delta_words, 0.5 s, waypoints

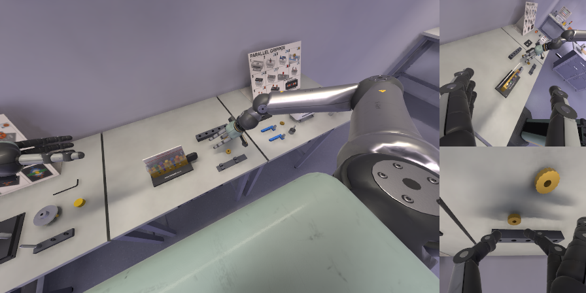R 44 603 505, -30 86 40, -80 1 -61, 39, tips 0 -29 145, 23 103 129, 0 27 146, -23 101 131. L -420 345 231, 62 52 58, 78 -39 -49, 126, tips 0 76 145, 23 -74 147, 0 -74 147, -23 -74 147. Base. Camera 653, 0 82 58, 100 0 0

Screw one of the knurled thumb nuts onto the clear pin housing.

R left 7 down 33 tipaway 0 open 1t500500500i500500500m500500500r500502498 L right 0 B500500500
